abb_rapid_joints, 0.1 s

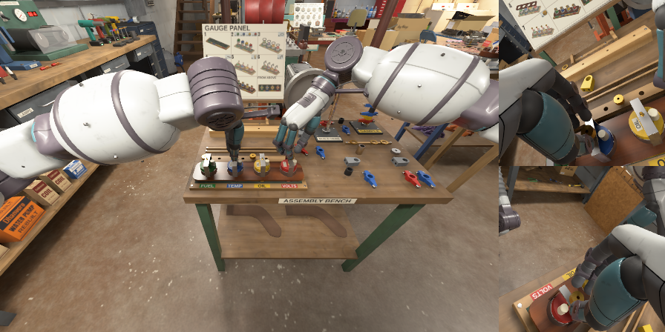R joints 122 47 -80 96 125 -83 -71, 689 -129 117, -2 6 -100, -49 87 6, 19, tips 21 38 153, 34 77 155, 9 78 154. L joints 114 38 -72 126 47 -102 83, 686 46 117, 5 0 -100, -99 -12 -5, 19, tips 21 -38 153, 33 -78 154, 9 -77 154. Torso joints 275. Base. Head 0 43. Camera 262 0 449, 73 0 -68, 0 -100 0
T_ROB_R: MoveAbsJ [121.6,46.8,-79.8,95.9,125.3,-82.8,-71.1], vmax, fine, tool0;
T_ROB_R: g_MoveTo 18.8;
T_ROB_R: Set_thumb [21.2,38.4,152.9];
T_ROB_R: Set_index [33.9,77.4,154.6];
T_ROB_R: Set_middle [9.3,77.7,154.2];
T_ROB_L: MoveAbsJ [114.0,38.1,-72.0,125.8,46.9,-102.0,83.3], vmax, fine, tool0;
T_ROB_L: g_MoveTo 19.1;
T_ROB_L: Set_thumb [21.2,-38.2,153.1];
T_ROB_L: Set_index [33.4,-77.8,154.2];
T_ROB_L: Set_middle [9.4,-77.5,154.1];
Set_torso [275.4];
Set_base [0.0,0.0,0.0];
Set_head [0.1,43.0];

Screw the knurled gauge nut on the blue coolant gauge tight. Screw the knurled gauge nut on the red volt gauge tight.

T_ROB_R: MoveAbsJ [121.3,42.9,-79.5,91.8,126.4,-91.8,-80.9], vmax, fine, tool0;
T_ROB_R: g_MoveTo 18.4;
T_ROB_R: Set_thumb [21.4,38.3,152.9];
T_ROB_R: Set_middle [9.3,77.5,154.2];
T_ROB_L: MoveAbsJ [114.0,33.7,-73.0,124.0,45.3,-112.8,94.9], vmax, fine, tool0;
T_ROB_L: g_MoveTo 18.5;
T_ROB_L: Set_thumb [21.2,-38.1,153.1];
T_ROB_L: Set_index [33.3,-77.9,154.1];
T_ROB_L: Set_middle [8.9,-77.2,154.3];
Set_base [-0.1,0.0,0.0];
